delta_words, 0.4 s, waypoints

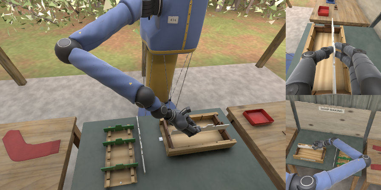R 290 632 389, 80 60 5, 10 -4 -99, 0, tips 0 -9 176, 15 12 177, -15 12 177. Base. Camera 1605, 1 71 70, 100 -2 0

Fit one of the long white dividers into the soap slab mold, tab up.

R left 1 down 8 tipaway 0t500516491i500487495m500487495 B500500500
